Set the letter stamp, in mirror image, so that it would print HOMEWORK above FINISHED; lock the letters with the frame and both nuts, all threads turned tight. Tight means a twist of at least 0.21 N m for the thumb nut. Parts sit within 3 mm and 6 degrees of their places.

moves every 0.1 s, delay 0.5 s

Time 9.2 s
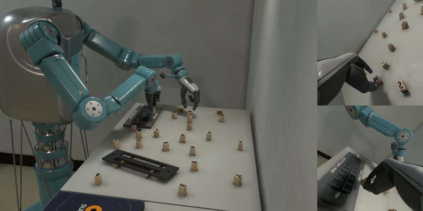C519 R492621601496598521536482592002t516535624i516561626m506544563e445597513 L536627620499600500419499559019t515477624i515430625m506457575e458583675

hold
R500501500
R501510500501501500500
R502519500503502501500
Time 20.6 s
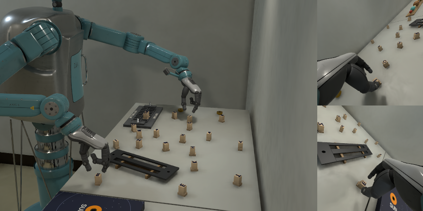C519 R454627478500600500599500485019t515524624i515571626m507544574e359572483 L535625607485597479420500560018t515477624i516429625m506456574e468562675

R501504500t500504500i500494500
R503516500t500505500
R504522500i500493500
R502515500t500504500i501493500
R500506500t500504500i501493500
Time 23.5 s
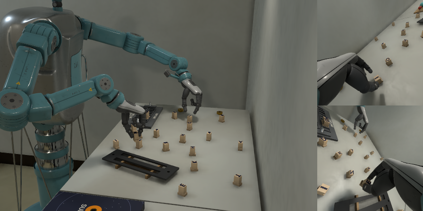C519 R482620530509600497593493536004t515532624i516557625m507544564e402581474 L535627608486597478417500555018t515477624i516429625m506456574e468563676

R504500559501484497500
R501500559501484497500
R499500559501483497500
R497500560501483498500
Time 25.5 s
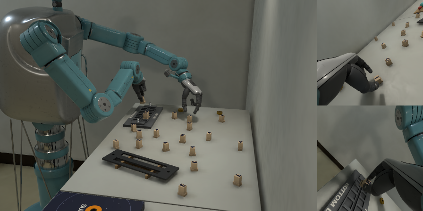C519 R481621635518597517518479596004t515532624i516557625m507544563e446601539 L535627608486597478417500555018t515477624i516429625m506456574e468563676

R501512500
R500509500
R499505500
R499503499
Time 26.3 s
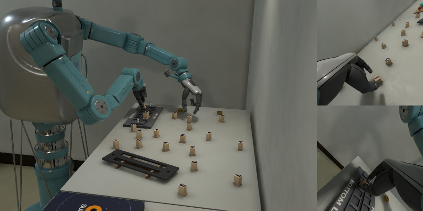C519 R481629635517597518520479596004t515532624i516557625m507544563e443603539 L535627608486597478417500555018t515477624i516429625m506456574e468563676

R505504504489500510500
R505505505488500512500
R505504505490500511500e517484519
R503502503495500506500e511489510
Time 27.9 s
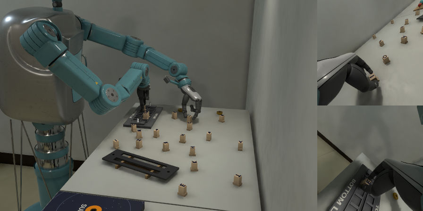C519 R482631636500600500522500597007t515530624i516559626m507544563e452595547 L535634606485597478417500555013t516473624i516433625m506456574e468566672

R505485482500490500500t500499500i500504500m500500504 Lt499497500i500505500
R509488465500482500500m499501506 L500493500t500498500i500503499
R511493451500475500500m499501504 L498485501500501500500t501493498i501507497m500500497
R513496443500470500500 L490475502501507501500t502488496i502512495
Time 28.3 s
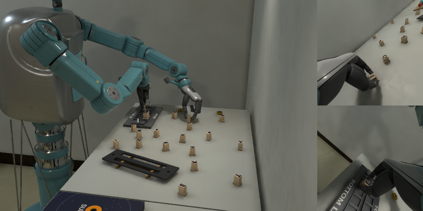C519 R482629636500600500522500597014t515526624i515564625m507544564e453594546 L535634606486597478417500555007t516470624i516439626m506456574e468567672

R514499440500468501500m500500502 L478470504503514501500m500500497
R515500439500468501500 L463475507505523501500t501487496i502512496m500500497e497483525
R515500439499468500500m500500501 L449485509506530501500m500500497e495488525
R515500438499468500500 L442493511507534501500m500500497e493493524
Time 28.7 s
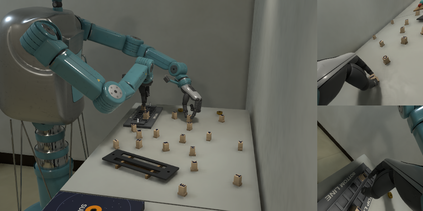C519 R485624625500600500503500600019t515523624i515571625m506543571e457591540 L535632606486597478417500556005t515469624i516441626m506456575e468566672

R514501439500468501500 L440498511508536500500m500500497e493496520
R514502441500469501500 L439500511508536499500e494496517
R513503446499472500500 L439500511507536499500m500500497e494495515
R509508459499479500500 L441501511507534498500
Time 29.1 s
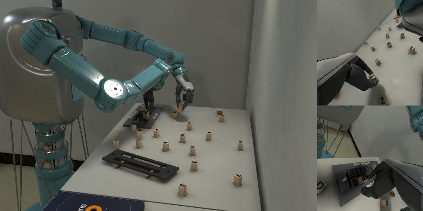C519 R491623600500600500459500591019t515523624i515571625m506543574e460585525 L523621608481597488433496574004t515468624i516442625m506456571e467560681

R505511474499486500500 L447501510506531498500m500500497
R502508488499493500500 L462502508504522499500
R501503496 L477503504502513499500m500500497
L489503502501506500500
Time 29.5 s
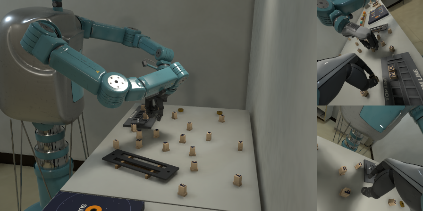C519 R497623575500600501423499564019t515523624i515571625m506543574e464578519 L498620613482598509478487597004t515468624i516442625m506456568e464557690

hold
hold
hold
L499508500500499499500
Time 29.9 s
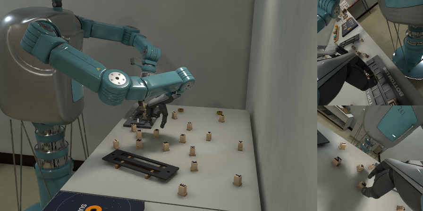C519 R499626565500600500413499549019t515523624i515571625m506543574e465576518 L479621617491597521515480597004t515468624i516442625m506455565e462556694

L499516501499497499500
L499517501
L500514501
L500510500500500499500
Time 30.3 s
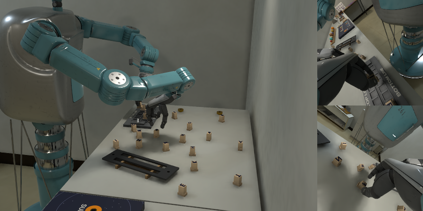C519 R499627565500600500413500549019t515523624i515571625m506543574e465575518 L477621618492597522518479596004t515468624i516442625m506455563e462556695

L500506500
L499503499
L498501499
L498500498
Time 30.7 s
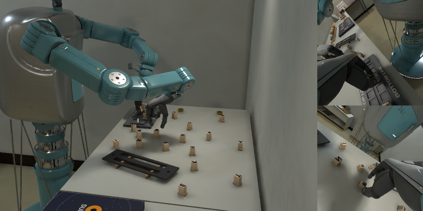C519 R499627565500600500413500549019t515523624i515571625m506543574e465575518 L477627618492597521515480597004t515468624i516442625m506455563e461559695

L498501499499500501500e501498500
L501502501495500505500
L504503504491500510500
L505504505489500512500
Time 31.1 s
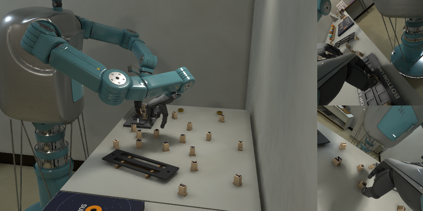C519 R499627565500600500413500549019t515523624i515571625m506543574e465575518 L477629618493597521515480597004t515468624i516442625m506455563e461560695

L506505505489500511500
L504503503492500507500t503487496m500499500
hold
hold
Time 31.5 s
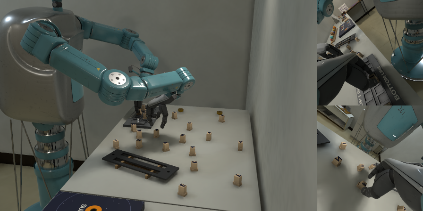C519 R499627565500600500413500549019t515523624i515571625m506543574e465576518 L477630618488598517516485598004t515468624i516442625m506456563e460561695

hold
R498512501t500505500i500496500 Lt501494498i501506498
R497522501 L500500500t499500500i500501500
R498519501i500495500 Lt500501500i500499500
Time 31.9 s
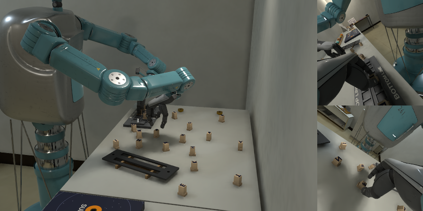C519 R499627565500600500413500549019t515523624i515571625m506543574e465576518 L478631619475597504517501599004t516468624i516442625m506455563e458566696

R500508501t500504500i500495500 L500499500t500501500i500498500
Rt500504500i500495500 Lt501502500i500498500
Ri500495500 L500499500t500502500i499497500
Rt500504500i500495500 L500494500t500508500i499490500m500502503
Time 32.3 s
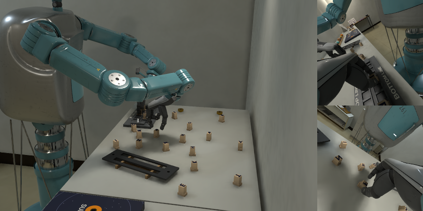C519 R498630565500600500413500549016t515525624i515570625m506543574e465576518 L478631619475597504517500599005t516468624i516442625m506455563e458566696

Rt500504500i501495500 L501489500500499500500m500501504
Rt500504500i501495500 L508486500500496500500t500504500i500492500m500501507
R500499499t500502499i500497499 L517486501500491501500m500500504
R500493500t501506498i501493498m500500498 L532488501500483501500m500502505
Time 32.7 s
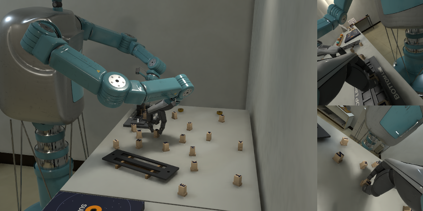C519 R498633566500600500413500549009t515530624i515564625m506543574e464578519 L478631619475597504517500599008t516471624i516440625m506455563e458566696

R499485501500501500500t501511496i502488495m500500497 L544492501500475500500m500501504e504492498
R495475507501507500500t501513496m500500497 L553496501500471500500e505492495
R490469515503515501500t501513496i502487496m500500497 L556499502500469500500
R484476524505525502500i501488496m500500497 L554502502500470500500m500499502
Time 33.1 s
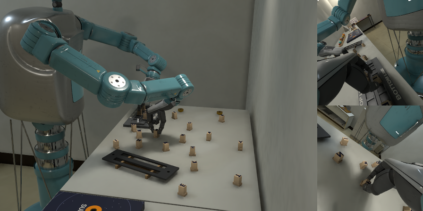C519 R498633566500600500413500549005t515532625i516560626m506543574e464578519 L480626619475597503512500599019t516477624i515430625m506456568e458564697

R478486532507533502500m500500497 L549504501500472500500
R475494536508537501500i502488496m500500497 L536508501500479500500
R474499537508539500500 L522510500500487499500
R474501538508539499500m500500497 L510508500
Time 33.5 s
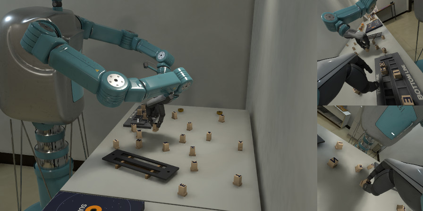C519 R497625568500600501417500555003t515533624i516559625m506543571e464577517 L500623620475597494476500597018t516477624i515429626m506457572e459561696

R474501538508538497500
R474500536507535497500m500500497
R477500533506531497500 L500500500
R485501523505522497500
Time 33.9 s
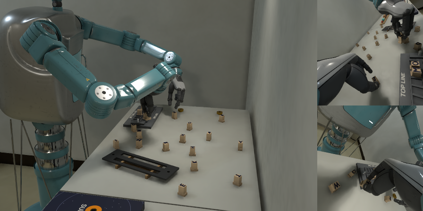C519 R488620582501599510452492587003t515533624i516559625m506544568e455584508 L518625620477596485444500583019t516477624i515429626m506457574e462562691

R492502513503512498500m500501498
R496501505501505499500
hold
hold
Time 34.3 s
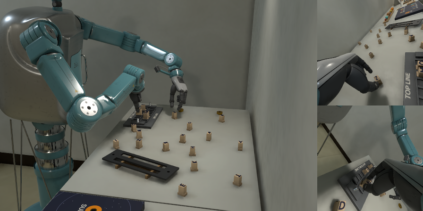C519 R477620597512598516503484599003t515533624i516559625m506544565e442594504 L519626620479596484441500581019t516477624i515429626m506457574e462563690

hold
R501510501501502500500
R500519501502505500500
R499519501
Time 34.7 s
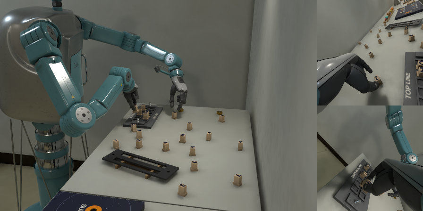C519 R474620602518597517518480596004t515533624i516559625m506545563e436600508 L520626620479596484441500581019t516477624i515429626m506457574e462563690

R500514500
R501509500
R500506500
R499504499
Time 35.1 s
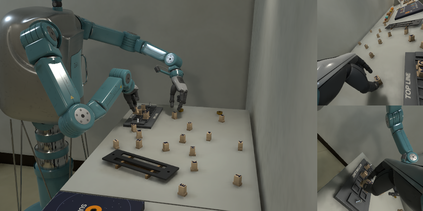C519 R474623602518597518520479596004t515533624i516559625m506545563e434601508 L520627620479596484441500581019t516477624i515429626m506457574e462563690

R498502499
R498500499
R498500499t502513496
R501502501495500505500
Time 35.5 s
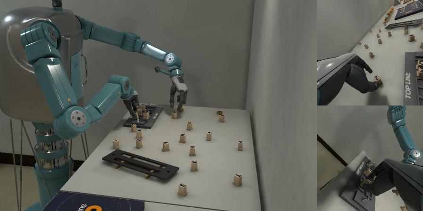C519 R474629603518597518523478595004t515533624i516559625m506545563e431603508 L520627620479596484441500581019t516477624i515429626m506457574e462563690

R504503503490500510500
R506504505488500512500
R506505505489500511500
R503503503493500507500
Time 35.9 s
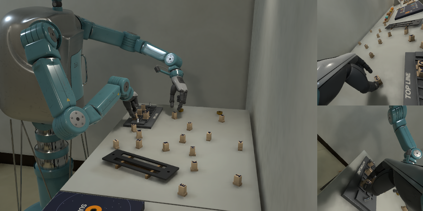C519 R473629602518597518522478595004t515533624i516559625m506545563e430603508 L520626620479596484441500581019t516477624i515429626m506457574e462563690

hold
hold
R500501500t502509498i501491497 L499512496501499500500t500498500i500503500
Rt500503499i500497499 L498523493t500496500i500505500
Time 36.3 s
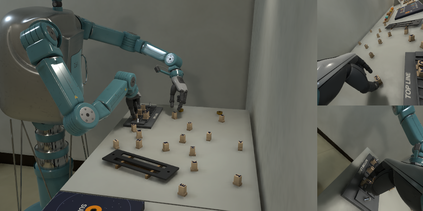C519 R475631603505600505524494597004t515534624i516559625m506545562e437602513 L520627620479596485441500581019t516477624i515429626m506457574e462563690

R500500500t500499500i500501500 L498519494i500505500e501507493
Rt500499500 L499509498t500497501i500506500
Rt500498500i500502500 Lt499497501i500506500
R500499500t500498500i500502500 Lt499496500i500506500
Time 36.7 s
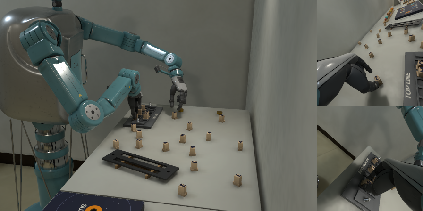C519 R475631604501600501525499597004t516534624i516559625m506545562e441601517 L520627620479597485441500581019t516477624i515429626m506457574e462563690

R500494500t500494500i500507500m500500502 Lt499495500i500506500
R500489499t500492500i499509500 Lt500494500i501506500
R501486493500501500500t500494500m500499507 Lt500498499i500503499
R502487485500502500500m500500506 L500499500t501493497i501507497m500500499
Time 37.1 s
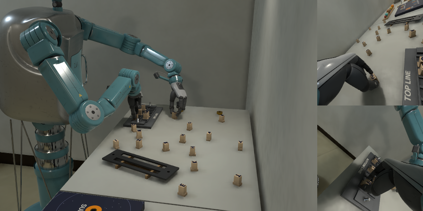C519 R475631604501600501525499597006t515532624i516561626m506545562e441601517 L519634618479597485441499581012t516473624i515435626m506457574e463566687

R503489471500504501500m500500506 L500494500t501488496i502512495m500500497
R504492458500505501500t500499500m500500502 L498486500499499500500t501486496i502513495
R505495449500506500500m500500502 L491477502498496500500i502512496m500500497
R506498446500507500500m500500502 L483472506497491501500m500500497
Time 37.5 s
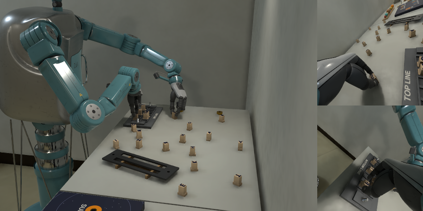C519 R475628603501600501525499597016t515525624i516568626m506545564e441601517 L519633618479597485441500581006t515470625i516440626m506456574e463566687

R506500446499507501500 L470476509495483501500m500500497
R505501448499506501500m500500502 L458484511493478502500t502487496m500500497
R505500452500506500500m500500502 L453491511491477502500e464501543
R505500456500506500500 L453497510491477501500m500500497e457520536
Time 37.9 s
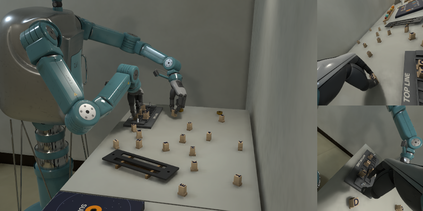C519 R476623589501600501531499595019t515524624i515571626m506544570e440598507 L518630618479596484440500580005t515469624i516441625m506456572e463564689

R505501457500506500500 L454500510491477500500
R505503455499506500500m500500501e478479477 L455500510491476499500
R505505457499505501500 L459500509492478499500m500500497
R503509469500504501500 L472501506495484499500
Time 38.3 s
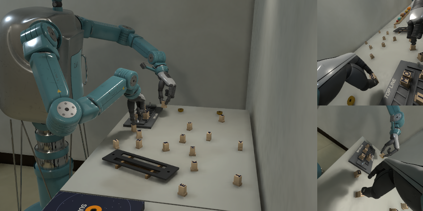C519 R479623566500600500540499592019t515523624i515571626m506544572e430590489 L504620622484595472421505562005t515469624i516441625m507456568e455557705

R502510482 L485502503497491499500
R501506492 L494502501m500499498
hold
L500501500500500500500
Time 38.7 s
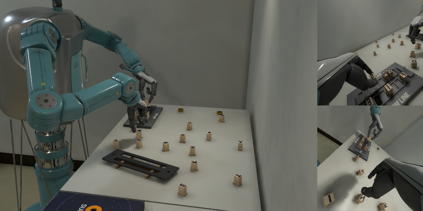C519 R481624547500600500548500588019t515523624i515571626m506544574e421581477 L485620625497590457405511530005t515468624i516441625m507456566e435566718

hold
L501500500
L500502500
L500511500500499500500
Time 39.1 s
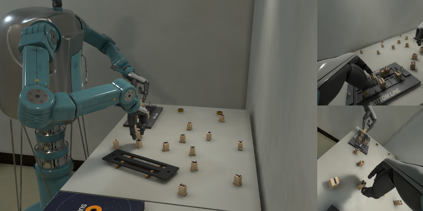C519 R482626540500600501550500587019t515523624i515571626m506544574e417577473 L479621626503588453403514518005t515468624i516441625m507455563e426571721

L499517500500498500500
L499517501
L500513500
L500509500
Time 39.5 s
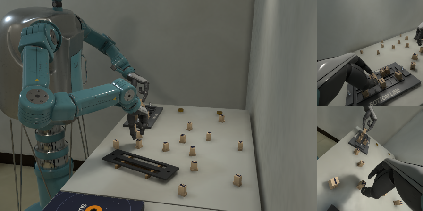C519 R482627540500600500550500587019t515523624i515571626m506544574e417577473 L479621626504588453403514518005t515468624i516441625m507455562e426571721

L500506500
L499503501
L499501502
L499500503
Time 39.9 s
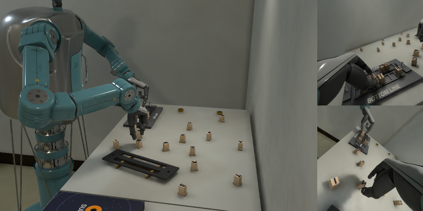C519 R482626540500600500550500587019t515523624i515571626m506544574e417577473 L479627627504588453402514517005t515468624i516441625m507455562e424574720

L499500502502499501500
L501501498508499503500
L502503494513500505500
L502504492516500507500
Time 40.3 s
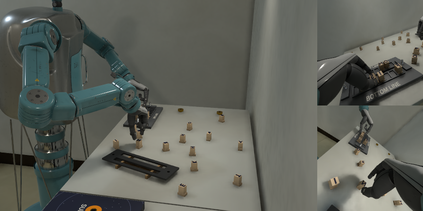C519 R482626540500600500550500587019t515523624i515571626m506544574e417577473 L479629627504588453402514517005t515468624i516441625m507455562e424575719

L502503493515500506500
hold
R500500500 L501500499503500501500
hold
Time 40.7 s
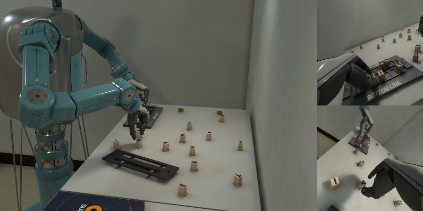C519 R482627540500600500550500587019t515523624i515571626m506544574e417577473 L479630626501593462402508517005t515468624i516441625m507455562e428576717

hold
R501513501t500503500i500495500 L500500500t500492498i501508497
R502523503499501500500t500504500i500494500 Lt500498500i500502500
R502519503t500504500i500494500 L500499500t500501500i500499500
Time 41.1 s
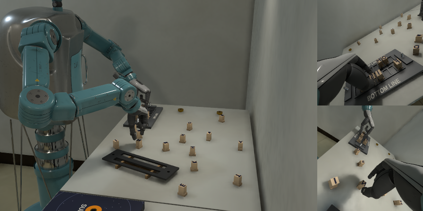C519 R482627540500600500550500587019t515523624i515571626m506544574e417577473 L480631625496597475402500518005t515468624i516441625m507455562e435578712

R501508501t500504500i500494500 Lt500501500i500499500
Rt500504500i501494500 L499499500t500502500i500498500
Ri501494500 L498498500t501502500i500498500
Rt500504500i501494500 L498494501t501507500i500491500m500500502
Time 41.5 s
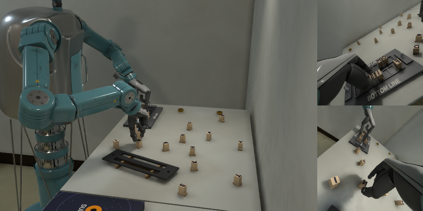C519 R482630541500600500550500587017t515524624i515569626m506544574e417578474 L480631625496597475402500518006t515469624i516440625m507455562e435578712

Rt500499500i500497500 L499489502500501500500m500501507
R500501500t500504499i500494498m500500499 L501486507500504500500t500504500m500501505
R500500500t500510497i501490496m500500497 L503485515502509500500m500500506
R500493500t501514496i502488495 L505485529504518499500m499500506
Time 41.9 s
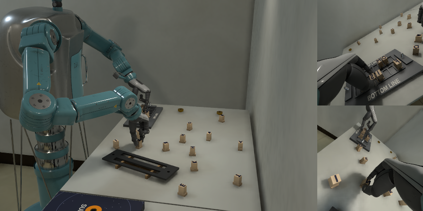C519 R483634541500600500551500586009t515529624i516562626m506544574e417581475 L479630625496597475402500518009t515471624i516438626m507455562e435577712

R500484502500498500500m500500497 L508485541505525499500
R499474510499492499500t502514496i502488496m500500497 L509490547505528498500m500501504
R498469521499485499500m500500497 L509495546505527497500m500500502
R497476534498475498500m500500497 L507498535503521497500
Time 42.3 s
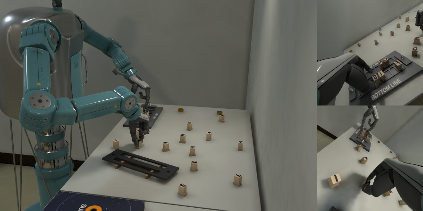C519 R483634541500600500551500586007t515529624i516558626m506544574e417581475 L479626627495597476402500522018t516477624i516430626m507456568e435575714

R496486545497466497500 L504499522502513498500
R495494550496462496500m500500497 L502500510501507499500
R495498551497461496500
R495499551498461496500
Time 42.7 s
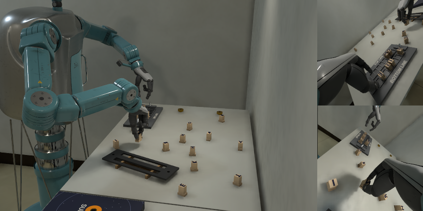C519 R482626544501600499544501590006t515530624i516558625m507544570e419579475 L482621645491599486416500555018t516477624i516429626m506457573e428560724

R495499551499461495500m500500497
R495500551499461495500
R495500550500462495500
R495500550501462495500
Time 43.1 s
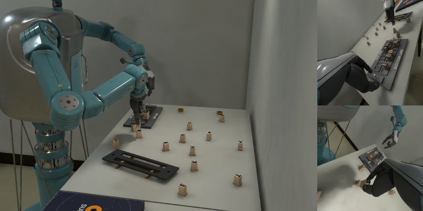C519 R481620563507600496496505600006t515531624i516558625m507544567e434584486 L484620653491599490427501568019t516477624i516429626m506456574e424554727

R495500549502462495500
R495500547502463495500
R496500542503467496500
R497501530503477497500
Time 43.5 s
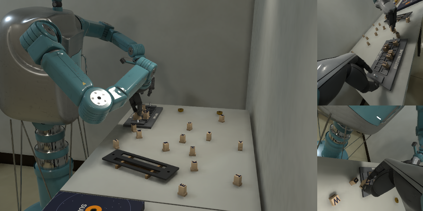C519 R478620588516599501436509577006t515531624i516558625m507544564e454587512 L484620653491599490427500568019t516477624i516429626m506456574e424554727

R499503518502486498500
L500500500
R500501502
R500500500500500500500
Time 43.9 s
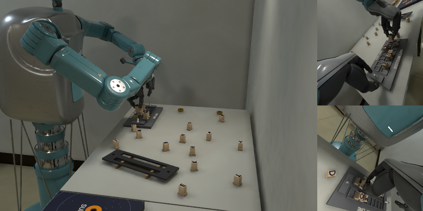C519 R476620606518598512408512538006t515531624i516558625m507544564e462584529 L484620653491599490427500568019t516477624i516429626m506456574e424554727

hold
hold
hold
hold
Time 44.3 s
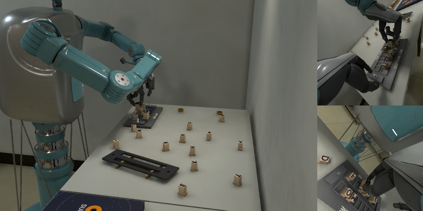C519 R476621613518597518403514521006t515531624i516558625m507544564e464582540 L484620653491599490427500568019t516477624i516429626m506456574e424554727

R500509501500501500500
R500517502500503500500
R500517502
R500513500
R500509500
R500507500
R499503500
